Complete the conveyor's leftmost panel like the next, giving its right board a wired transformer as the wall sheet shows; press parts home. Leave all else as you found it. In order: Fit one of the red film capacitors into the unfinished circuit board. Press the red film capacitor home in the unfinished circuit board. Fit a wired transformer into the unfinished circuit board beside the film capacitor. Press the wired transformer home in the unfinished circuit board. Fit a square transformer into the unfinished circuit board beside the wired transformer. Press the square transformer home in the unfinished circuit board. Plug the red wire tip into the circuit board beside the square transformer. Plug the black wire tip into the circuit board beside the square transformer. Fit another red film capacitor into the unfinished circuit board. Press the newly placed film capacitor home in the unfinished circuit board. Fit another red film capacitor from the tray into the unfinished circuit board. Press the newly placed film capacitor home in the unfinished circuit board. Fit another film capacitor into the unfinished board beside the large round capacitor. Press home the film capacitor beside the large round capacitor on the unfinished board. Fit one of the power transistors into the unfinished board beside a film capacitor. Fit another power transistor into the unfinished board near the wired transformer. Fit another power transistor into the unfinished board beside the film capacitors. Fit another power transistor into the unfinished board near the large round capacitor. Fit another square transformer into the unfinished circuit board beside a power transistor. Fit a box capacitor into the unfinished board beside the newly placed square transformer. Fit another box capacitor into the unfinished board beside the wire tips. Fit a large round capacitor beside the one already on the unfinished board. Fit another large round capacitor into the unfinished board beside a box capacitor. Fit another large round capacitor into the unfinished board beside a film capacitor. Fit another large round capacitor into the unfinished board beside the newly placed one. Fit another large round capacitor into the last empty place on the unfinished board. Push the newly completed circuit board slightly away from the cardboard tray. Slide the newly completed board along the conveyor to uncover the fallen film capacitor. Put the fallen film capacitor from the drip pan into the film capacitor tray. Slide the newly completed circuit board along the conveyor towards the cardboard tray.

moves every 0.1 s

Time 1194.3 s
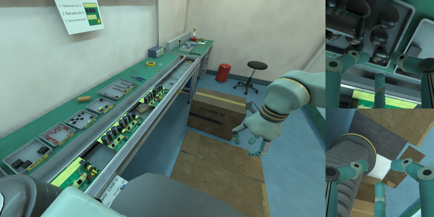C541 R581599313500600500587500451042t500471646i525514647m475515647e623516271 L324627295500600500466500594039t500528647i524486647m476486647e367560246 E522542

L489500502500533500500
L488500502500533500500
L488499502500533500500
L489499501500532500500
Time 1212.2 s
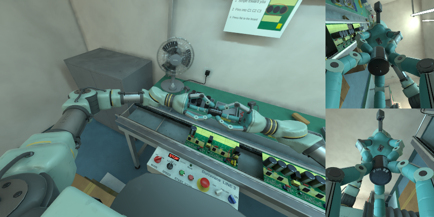C543 R560586335407499537489596475028t500479646i520511646m481511646e642585242 L550585338593498464508404525035t500525646i522486646m478487647e437575332 E522542

hold
hold
L500501499i501500499
L497501500
L493501502t500505500i506498500m495497500
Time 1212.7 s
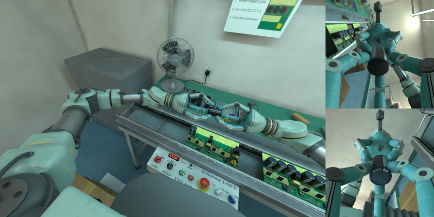C543 R560586335407499537489596475028t500479646i520512646m481511646e642585242 L550585339593498464508404525038t500527647i523486646m476487647e437575332 E522542

L489501503t500506500
L486501504
L484501505
L485501504i501499500m499499499
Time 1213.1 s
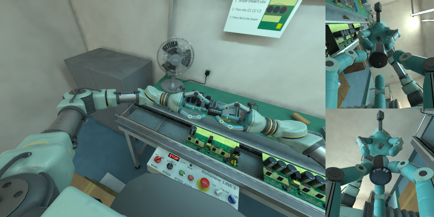C543 R560586335407499537490596475028t500479646i520512646m481511646e642585242 L544585341593498464508404525049t500533647i528484646m471484647e433574331 E522542

L489501504
L494501501
R502502499 L498501500
hold
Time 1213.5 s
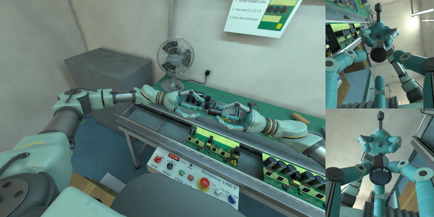C543 R560586335407499537490596475028t500479646i520512646m481511646e642585242 L541585342593498464508404525050t500533647i529484646m471483646e430574330 E522542

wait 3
L502501497
Ri472485483m527487484 L502501496
hold
hold
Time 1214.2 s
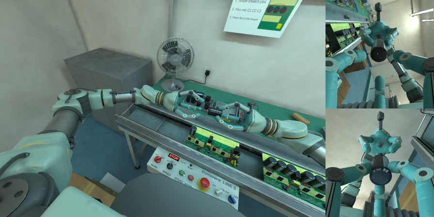C543 R560586335407499537490596475028t500479646i520512646m481511646e642585242 L540586342593498464508404525050t500533647i529484646m471483646e430574330 E522542

L502500497
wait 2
R501505502488500499500t500523488i468483479m531484480 L500504500492500506500t500495500i496502500m504502500
R501508504476501498500t500531481i460478467m540479468 L499508503484499511500
R501509505467502497500t500532479i459477465m541479466 L498510505479498515500t500495500
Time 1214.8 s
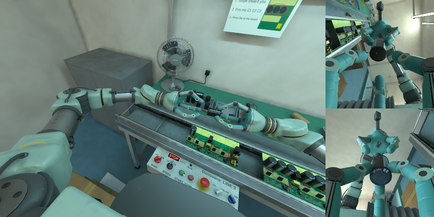C543 R560587336407505537490592463028t500479645i520512646m481511646e643581244 L540587342593501464514407534045t500530647i526485646m473485646e429572330 E522542

R501510505466503496500i458477464 L498510504478498516500t500496500i496502500m504502500
R501510506466505496500 L497510504478498516500t500496499i495503499m504503499e486484497
R501510506466507496500 L497510504478497516500t500485494i482510492m518510492
R500510506467508496500e485448538 L498510505478496516500t500496499i496503499m504503499
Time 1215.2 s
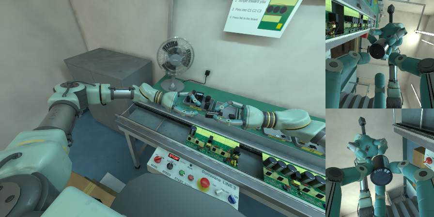C543 R560591338410525535491568428027t500480645i520513646m482512646e644568248 L538590345593509466529424559030t500523645i520488645m479488645e429566331 E522542

R500509506467509495500t500530481m541477465e481448540 L498510504478496516500t500503502i503499502m498499502
R500509506467511495500e476449540 L498510504478496516500t500508503
R500508506468513495500e473449540 L497509504478495516500
R500511505469514495500 L498511504478494516500t500502500
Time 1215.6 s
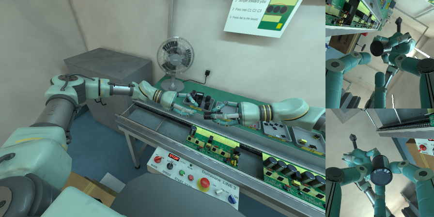C543 R559594340417545532482534408027t500480645i520513646m482511646e641552254 L537594347593518467538452579034t500525646i522488647m478488647e430559332 E522542

R500509506470515495500 L498509504479494515500i501499500
R500509506470517494500 L498510504479493515500
R499509506471518494500 L498511504478493515500
R500508506472519494500 L498510505478492515500
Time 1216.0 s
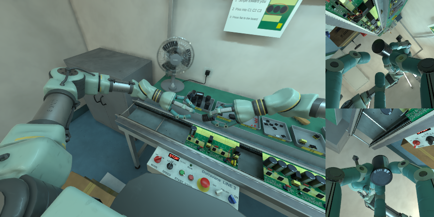C543 R559598342427562528464500407027t500480645i520513646m482511646e634537261 L535598349591527469536483592036t500526646i523487647m478487647e432554333 E522542

R500509506473520494500 L498510504479492515500
R500509506474522493500e446463540 L500511503478493514500
R499509506475523492500e446471539 L503513502477494513500
R499509506476524492500e448479537 L505515502476496512500
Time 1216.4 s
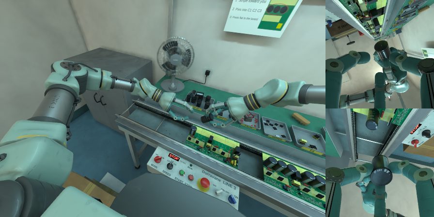C543 R559601345440576523440475424027t500480645i520513646m482511646e624526268 L534602352589533468528516595036t500526646i523487647m478487647e436550334 E522542

R499509506477525491500e448484536 L507517501476497512500
R500510505478526491500e448488535 L507517501476497513500
R500509505480526490500e447492535 L507517501477497513500e509515503
R500509505481527490500e447496534 L507517501477496513500e506520502
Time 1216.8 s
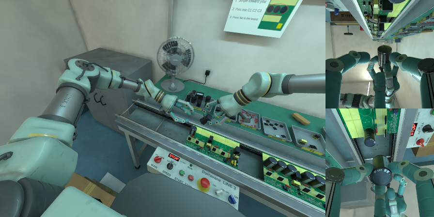C543 R558605347456588516417466456027t500480645i520513646m482511646e615522274 L536608353585536461519548585036t500526646i523487647m478487647e444550336 E522542

R499509506482528490500e447500533 L507517500477496514500e507523502
R499510506484529489500e447504533 L507517500477496514500e508523502
R499510505485529488500e447508532 L507517501478497515500e510523501
R500510505487530488500i458476463m541479465e447512531 L507517500478496515500e511525500
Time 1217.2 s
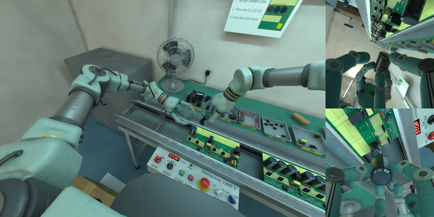C543 R558609349473596509404474495027t500480645i520513646m482511646e606523280 L538615354580538454504574567036t500526646i523487647m478487647e452556337 E522542

R500510504489529488500e448515530 L506515500479496515500e510523500
R501507502493520492500e455514526 L504511498486497510500
L503505498494499505500
R503501498499503499500
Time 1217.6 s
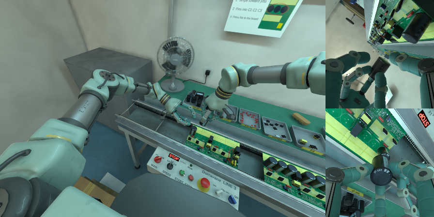C543 R558611351486599505404485523027t500480645i520512646m482512646e600525284 L539619354577539449491585552036t500526646i523487647m478487647e457559337 E522542

hold
hold
hold
L501500497
R502501497
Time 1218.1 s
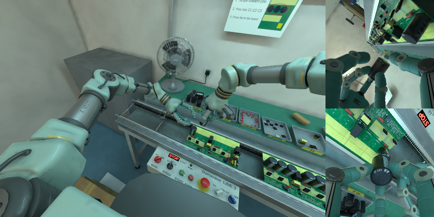C543 R558611351486599504404485524027t500480645i520512646m482512646e600525285 L539619354577539449491585552036t500526646i523487647m478487647e457559337 E522542

hold
Rt500529482
hold
hold
R502504500497510495500e461512520 L503506498492499506500
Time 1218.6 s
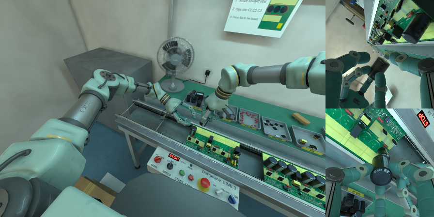C543 R558611351486599504404485524027t500480645i520512646m482512646e600525284 L539619354577539449491585552036t500526646i523487647m478487647e457559337 E522542

R501510502494520490500e452520525 L505512499485497512500e509522499
R500523502494522489500e450530528 L507517499480496516500e515528497
R501534501496516492500e456537526 L506517499480496517500e515532496
R502535499498508496500e463536521 L505514498483496515500e514527496
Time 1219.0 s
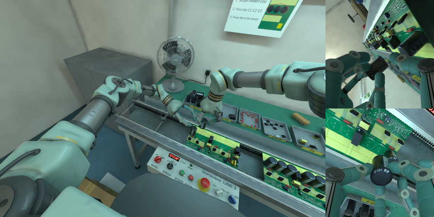C543 R558619352498600499412499547027t500480645i520512646m482512646e595532289 L541625355571540443471591529036t500526646i523487647m478487647e465565337 E522542

R503527498 L504510497487497512500
R503515497 L502505496
hold
L500501495500500501500
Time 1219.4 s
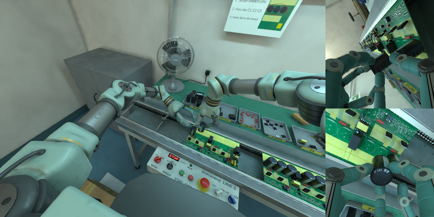C543 R557625352498600499413499549027t500480645i520512646m482512646e594538290 L541627355570540441464591520036t500526646i523487647m478487647e470569336 E522542

L500500495
hold
hold
hold
L499500495
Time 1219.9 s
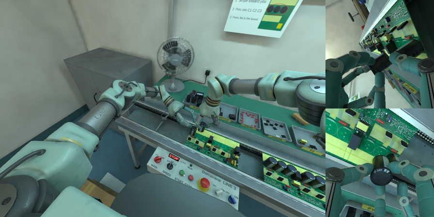C543 R558625352498600499412499548027t500480645i520512646m482512646e594538290 L541627355569541441463591520036t500526646i523487647m478487647e470569336 E522542

R502500497
hold
hold
hold
R503505498500499500500
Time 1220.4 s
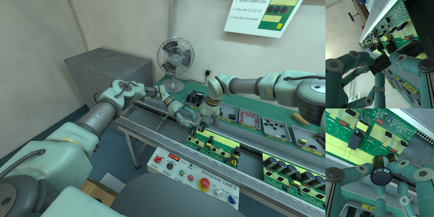C543 R557624352498600499412499548027t500480645i520512646m482512646e594538290 L541627355569541441463591520036t500526646i523487647m478487647e470569336 E522542

R504509498501498501500
R503514498
R503517497
R502519497
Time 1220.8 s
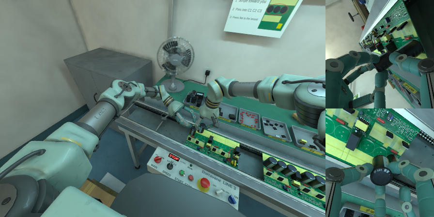C543 R558628352497600500412498547027t500480645i520512646m482512646e595540291 L541627355569541441463591520036t500526646i523487647m478487647e470569336 E522542

R503519497
R502519497t501529483m542479464
R502518497
R502513497
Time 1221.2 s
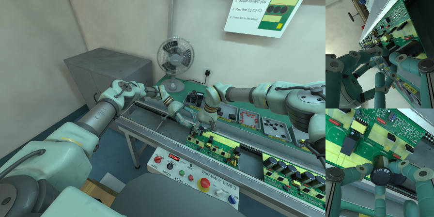C543 R558635352497600499412498547027t500480645i520512646m482512646e594545292 L541627355569541441463591520036t500526646i523487647m478487647e470569336 E522542

hold
hold
hold
R503503497499499500500
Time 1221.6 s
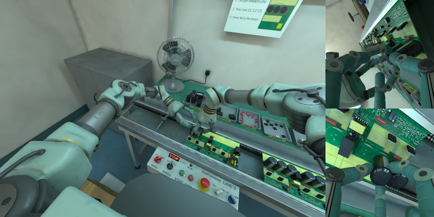C543 R558636352497600500412498547027t500480645i520512646m482512646e594546292 L541627355569541441463591520036t500526646i523487647m478487647e470569336 E522542

R503506497
R502507497
R502505497
hold
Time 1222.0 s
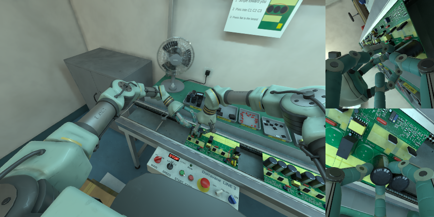C543 R558638352497600499411498546027t500480645i520512646m482512646e593548292 L541627355569541441463591520036t500526646i523487647m478487647e470569336 E522542

R503503497
Rt501528483i457477462
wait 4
R502501497
hold
hold
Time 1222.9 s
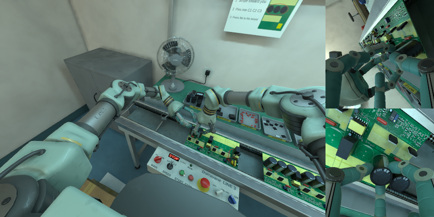C543 R558639352497600499411498546027t500480645i520512646m482512646e593548292 L541627355569541441463591520036t500526646i523487647m478487647e470569336 E522542

hold
hold
hold
hold
R503502497
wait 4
R502502497
hold
Rt501528484
hold
hold
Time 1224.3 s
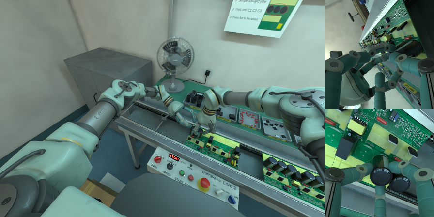C543 R558639352497600499411498546027t500480645i520512646m482512646e593548292 L541627355569541441463591520036t500526646i523487647m478487647e470569336 E522542

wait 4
R502503497t501532480i453475453m544476458
R502505497t501532479i453475451m545476456
R502507496t501533479
R502508496t501533479
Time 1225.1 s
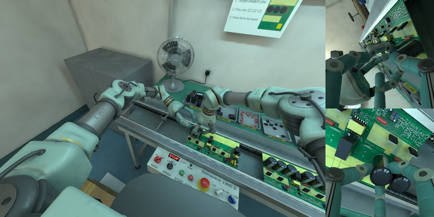C543 R558639353497600499411498546027t500480645i520512646m482511646e593549293 L541627355569541441463591520036t500526646i523487647m478487647e470569336 E522542

R502510496t501533479i454475453
R502511497
R502513497
R502515496
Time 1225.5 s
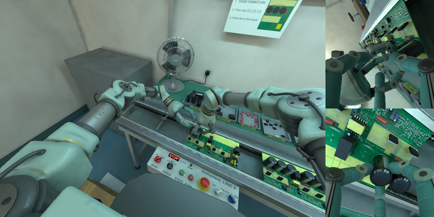C543 R558640354497600499411498546027t500480645i520512646m482511645e593550293 L541627356569541441463591520036t500526646i523487647m478487647e471569337 E522542

R502516496t500535475i456473458m543474458
R502518496
hold
hold
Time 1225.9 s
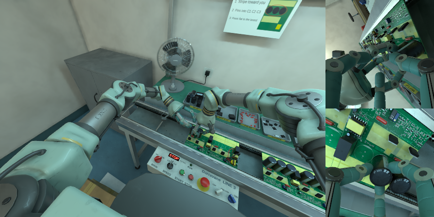C543 R558640354497600499411498546027t500480644i520512645m482510645e593550294 L541627356569541441463591520036t500526646i523487647m478487647e471570338 E522542

hold
R502511496
R502506496t500528484i463478472m536479472
Rt500510496i485491494m514492494
R502506496t500499500i500500501m500500501
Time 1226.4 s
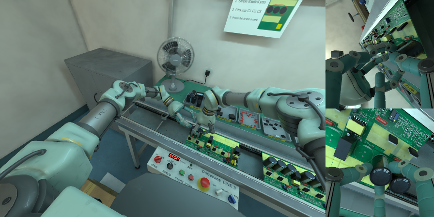C543 R557640353497600499411498546028t500479644i520511646m482510645e592550293 L541627356569541441463591520036t500526646i523487647m478487647e471569337 E522542

Rt500499500i501501500m499501500
R503506496
hold
hold
